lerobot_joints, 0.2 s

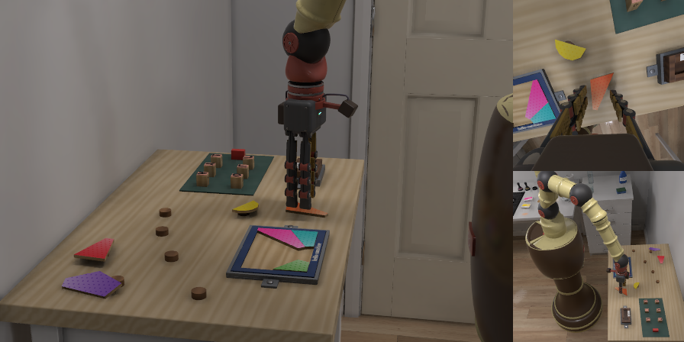R joints 36 21 63 68 0 28 -23, 466 -317 38, 0 0 -100, -23 -97 0, 49. Torso joints 404. Base. Camera 330 1019 533, 16 -93 -32, -99 -16 -1
{"j1.pos": 36.3, "j2.pos": 21.0, "j3.pos": 63.2, "j4.pos": 68.1, "j5.pos": 0.3, "j6.pos": 27.7, "j7.pos": -23.2, "grip.pos": 37, "t1.pos": 404.0, "forward.pos": 0.0, "left.pos": 0.0, "turn_left.pos": 0.0}

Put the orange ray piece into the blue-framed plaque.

{"j1.pos": 36.3, "j2.pos": 21.9, "j3.pos": 63.3, "j4.pos": 67.6, "j5.pos": 0.4, "j6.pos": 27.3, "j7.pos": -23.8, "grip.pos": 37, "t1.pos": 404.0, "forward.pos": 0.2, "left.pos": 0.0, "turn_left.pos": 0.0}
